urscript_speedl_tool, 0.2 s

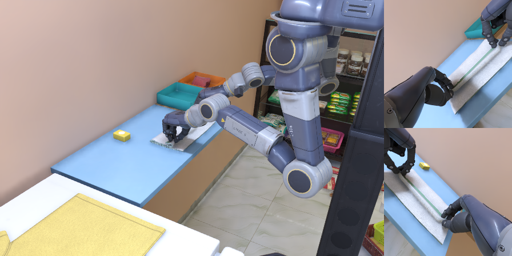R 64 587 1235, -25 97 5, -95 -26 19, 1, tips 15 38 125, 25 54 126, 6 55 127, -10 43 56, -22 42 51. L -28 587 1057, -19 97 18, 71 26 -66, 0, tips 17 -43 123, 24 -57 125, 6 -55 124, -10 -43 56, -22 -42 50. Base. Camera 615, 2 46 89, 100 -5 0

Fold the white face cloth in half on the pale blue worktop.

speedl(in_tool([0.000, 0.000, 0.000, 0.00, 0.00, 0.00]), a=5) # right
rq_move(255) # right
set_thumb([0.000, 0.000, 0.000]) # right
set_index([0.000, 0.000, 0.000]) # right
set_middle([0.000, 0.000, 0.000]) # right
set_ring([0.000, 0.000, 0.000]) # right
set_little([0.000, 0.000, 0.000]) # right
speedl(in_tool([0.000, 0.000, 0.000, 0.00, 0.00, 0.00]), a=5) # left
rq_move(254) # left
set_thumb([0.000, 0.000, 0.000]) # left
set_index([0.000, 0.000, 0.000]) # left
set_middle([0.000, 0.000, 0.000]) # left
set_ring([0.000, 0.000, 0.000]) # left
set_little([0.000, 0.000, 0.000]) # left
set_base([0.000, 0.000, 0.00])
